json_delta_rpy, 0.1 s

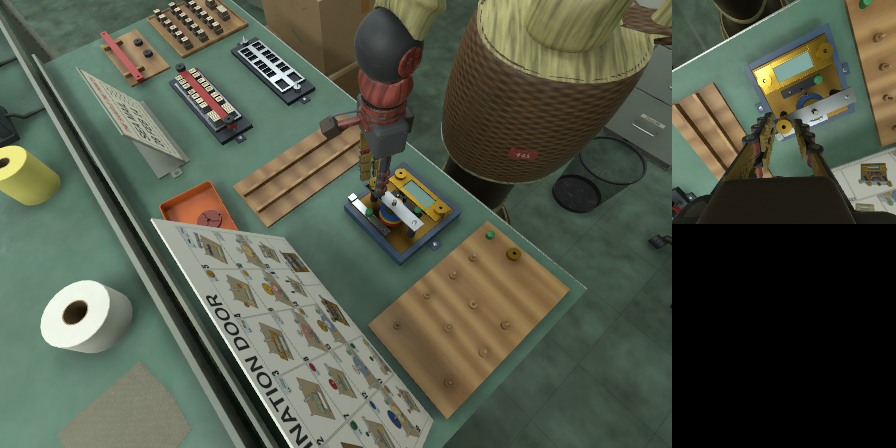R 403 -308 95, 0 0 -100, 86 51 0, 32. Base. Camera 784 -268 635, -44 -15 -88, -24 97 -4

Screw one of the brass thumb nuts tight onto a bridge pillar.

{"arm": {"position": {"x": 0.1, "y": -0.3, "z": 0.8}, "rotation": {"roll": 0.0, "pitch": 0.0, "yaw": 0.6}, "grip": 0.00}}
